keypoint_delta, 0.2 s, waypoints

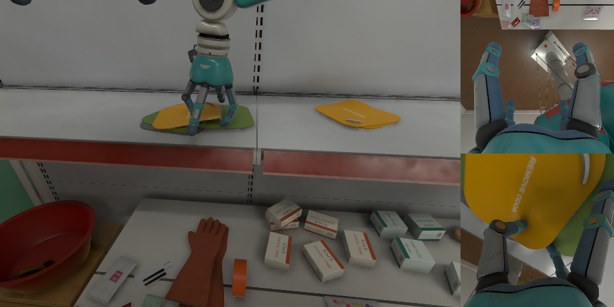R -45 181 460, -11 99 3, 96 11 -24, 45, tips 0 -28 123, 96 0 108, 0 30 123, -96 0 108. L -120 -21 163, 0 100 0, 77 0 63, 126, tips 0 73 123, 73 0 123, 0 -73 123, -73 0 123. Camera 1180, 0 50 86, 100 0 0

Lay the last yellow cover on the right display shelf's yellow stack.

R500507500508502498499499500t500497502i500500500m500493501r500500500 L500500501
